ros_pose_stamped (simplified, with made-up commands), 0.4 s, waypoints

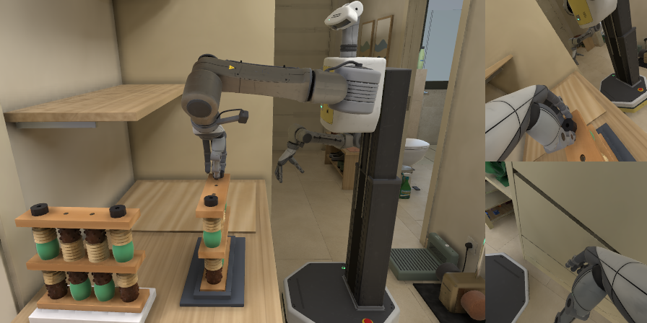R 223 -246 792, -38 -1 -93, 93 2 -38, 104, tips 9 -10 133, 25 112 135, 7 113 135, -11 113 131. L 525 577 1117, 1 -1 -100, 1 100 -1, 21, tips 16 -33 134, 25 -70 135, 6 -69 135, -11 -65 131. Base. Camera 446 1360 1400, 2 -95 -31, -100 -2 -1
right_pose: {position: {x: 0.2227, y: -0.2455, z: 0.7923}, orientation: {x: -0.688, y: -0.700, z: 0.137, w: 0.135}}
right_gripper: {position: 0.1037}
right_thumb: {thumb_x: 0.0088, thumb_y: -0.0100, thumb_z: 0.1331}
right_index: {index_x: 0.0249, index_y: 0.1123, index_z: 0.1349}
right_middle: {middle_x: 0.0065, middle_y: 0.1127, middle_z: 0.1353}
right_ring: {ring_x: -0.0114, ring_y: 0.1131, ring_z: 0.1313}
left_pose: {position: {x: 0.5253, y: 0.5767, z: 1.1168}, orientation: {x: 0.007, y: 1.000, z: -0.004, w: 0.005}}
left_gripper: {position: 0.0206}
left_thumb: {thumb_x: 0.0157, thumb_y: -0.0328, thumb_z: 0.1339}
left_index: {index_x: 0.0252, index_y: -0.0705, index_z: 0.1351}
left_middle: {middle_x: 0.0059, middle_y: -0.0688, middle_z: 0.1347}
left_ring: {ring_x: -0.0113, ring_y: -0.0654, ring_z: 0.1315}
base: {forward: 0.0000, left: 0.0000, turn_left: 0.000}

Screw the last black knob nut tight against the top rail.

right_pose: {position: {x: 0.2227, y: -0.2456, z: 0.7922}, orientation: {x: -0.688, y: -0.700, z: 0.136, w: 0.135}}
right_index: {index_x: 0.0249, index_y: 0.1122, index_z: 0.1349}
right_middle: {middle_x: 0.0065, middle_y: 0.1127, middle_z: 0.1354}
right_ring: {ring_x: -0.0114, ring_y: 0.1130, ring_z: 0.1314}
left_pose: {position: {x: 0.5248, y: 0.5763, z: 1.1174}, orientation: {x: -0.009, y: 1.000, z: 0.000, w: 0.002}}
left_gripper: {position: 0.0063}
left_thumb: {thumb_x: 0.0157, thumb_y: -0.0403, thumb_z: 0.1319}
left_index: {index_x: 0.0247, index_y: -0.0660, index_z: 0.1341}
left_middle: {middle_x: 0.0060, middle_y: -0.0667, middle_z: 0.1341}
base: {forward: -0.0001, left: 0.0001, turn_left: 0.000}
